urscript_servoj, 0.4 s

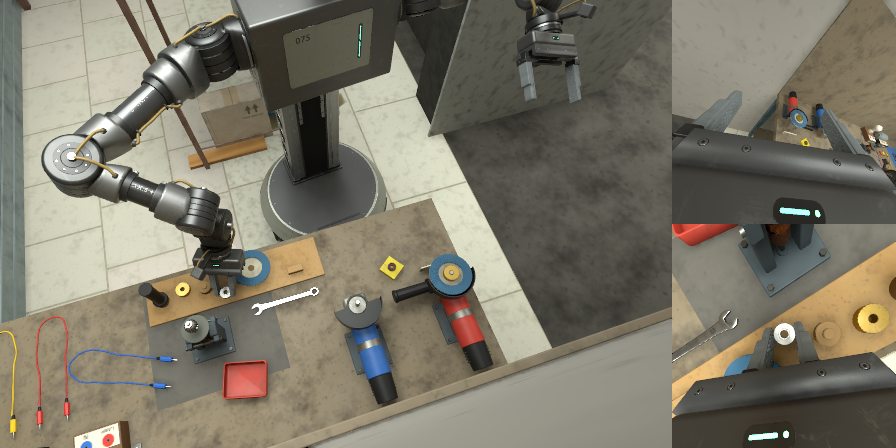R joints 101 60 -124 122 -63 -37 -7, 491 -436 825, 44 -21 -87, -42 -91 0, 28. L joints 124 77 -82 143 -67 -17 -17, 492 339 1189, 89 -25 -37, -14 -94 31, 110. Torso joints 666. Base. Camera 877 -285 1873, -39 15 -91, 38 92 -1
servoj([1.7656, 1.0496, -2.1555, 2.1358, -1.1050, -0.6408, -0.1308]) # right
rq_move(189) # right
servoj([2.1693, 1.3381, -1.4278, 2.4987, -1.1742, -0.2915, -0.3034]) # left
rq_move(0) # left
set_torso([0.666])
set_base([0.000, 0.000, 0.0000])

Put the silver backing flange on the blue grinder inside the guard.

servoj([1.7985, 1.0503, -2.1456, 2.1536, -1.1429, -0.6157, -0.1099]) # right
rq_move(227) # right
servoj([2.1696, 1.3401, -1.4274, 2.4993, -1.1738, -0.2907, -0.3042]) # left
set_base([0.000, 0.000, 0.0002])
